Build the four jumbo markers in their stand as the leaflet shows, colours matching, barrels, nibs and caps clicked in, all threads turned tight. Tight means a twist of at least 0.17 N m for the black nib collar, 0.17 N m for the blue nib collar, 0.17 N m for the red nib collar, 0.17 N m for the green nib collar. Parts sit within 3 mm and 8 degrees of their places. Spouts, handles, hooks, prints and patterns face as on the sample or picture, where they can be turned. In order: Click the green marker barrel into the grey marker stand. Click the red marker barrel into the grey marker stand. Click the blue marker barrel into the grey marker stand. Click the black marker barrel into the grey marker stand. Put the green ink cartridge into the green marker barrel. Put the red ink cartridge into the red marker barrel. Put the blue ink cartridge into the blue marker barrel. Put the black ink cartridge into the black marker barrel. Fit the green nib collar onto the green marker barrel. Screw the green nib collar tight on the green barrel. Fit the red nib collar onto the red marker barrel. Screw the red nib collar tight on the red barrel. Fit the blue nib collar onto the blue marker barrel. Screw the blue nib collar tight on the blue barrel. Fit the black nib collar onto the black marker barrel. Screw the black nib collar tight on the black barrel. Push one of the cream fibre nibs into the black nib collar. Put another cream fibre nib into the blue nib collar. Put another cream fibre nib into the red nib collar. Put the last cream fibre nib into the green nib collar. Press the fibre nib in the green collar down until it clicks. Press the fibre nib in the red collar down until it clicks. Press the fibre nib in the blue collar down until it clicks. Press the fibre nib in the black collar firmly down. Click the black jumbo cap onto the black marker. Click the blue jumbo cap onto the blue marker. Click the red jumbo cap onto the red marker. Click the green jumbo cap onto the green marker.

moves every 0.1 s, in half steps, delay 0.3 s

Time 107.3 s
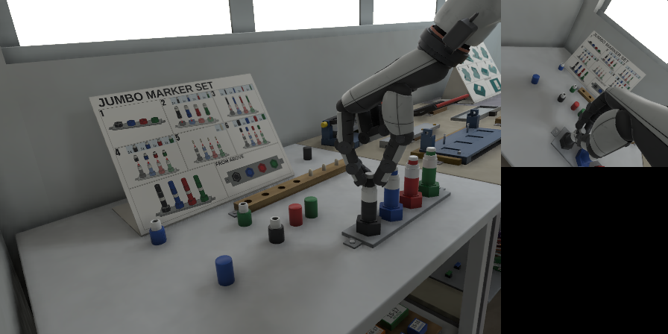C518 R544551379497600501423497564007t521551676i534579678m509580678r486561579l469560572e645467288

Rt500495500i500507500m500507500r500499502l500499502
Rt500495500i499509500m500508500r500500505l500500504
Ri500506500m500505500r500499506l500498504
Ri500502500m500501500r500499504l501497508
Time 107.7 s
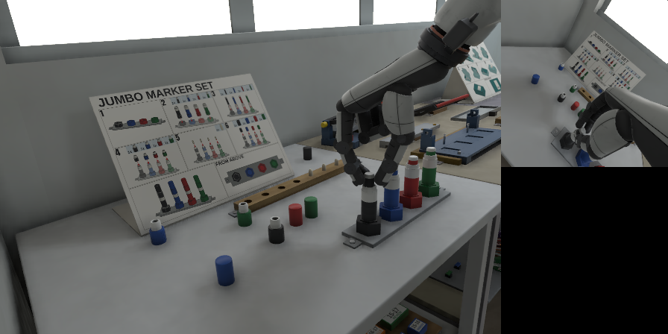C518 R544551379497600501423497564014t521548676i534583678m509584678r486561580l469559573e645467288

Rr500496506
Rt501500500r500498506l500500504
Rr500498505l501500502
Rr500500503l501500502
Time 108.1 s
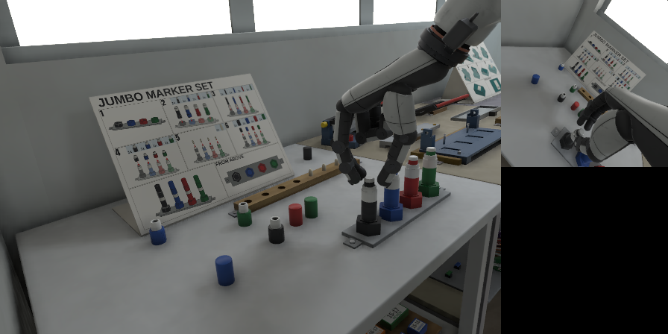C518 R544551379497600501423497564023t521545676i534589678m509589678r486559586l469556580e645467288

Rr500500502
R500498500t500497500i500502500m500503500l501499501
R500488500t500491500i500508500m500509500
R499478502t500491500i500509500m500509500
R485466506500496500500i500506500
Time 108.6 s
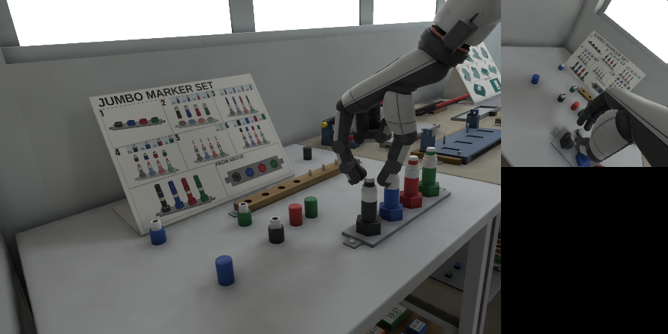C518 R544551379497600501423497564022t521545676i534589678m509588678r486557593l470556584e645467288

R466464512498490499500
R439482521498482499500
R416506532500472500500
R406522534500464500500
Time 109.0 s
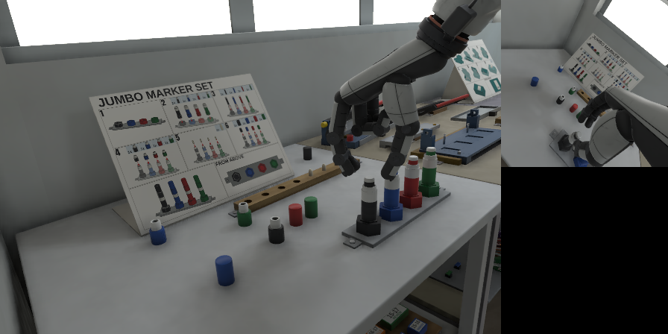C518 R542545380497600502422497562041t521536676i534598678m509598678r486557593l470555584e643466291

R409524534500462500500
R409526534500460503500
R410528533500460503500
R412530534500462503500
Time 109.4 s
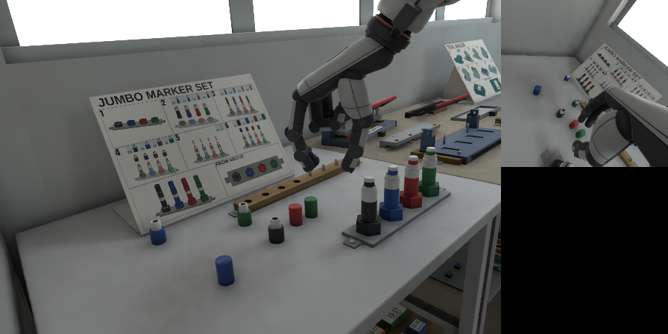C518 R524547386500600501410500543041t521535676i534598678m509598678r486557593l470555584e626463308

R412530534500466503500
R423530529499472504500
R436528522499478504500
R459522514502488504500
